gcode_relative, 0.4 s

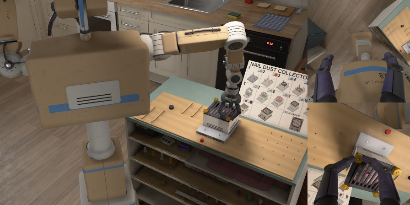R 41 -631 127, 0 0 -100, 45 89 0, 17, tips 0 -18 146, 0 16 146. L 275 72 558, 0 0 -100, 0 -100 0, 126, tips 0 75 146, 0 -74 147. Base. Camera -1206 6 1148, 81 -17 -56, -22 -97 -2

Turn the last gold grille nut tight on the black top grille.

T1 G91 G1 X0.0 Y-0.4 Z0.7 A-0.5 B-0.1 C-48.9 S2.8
T2 G91 G1 X0.0 Y-0.3 Z0.0
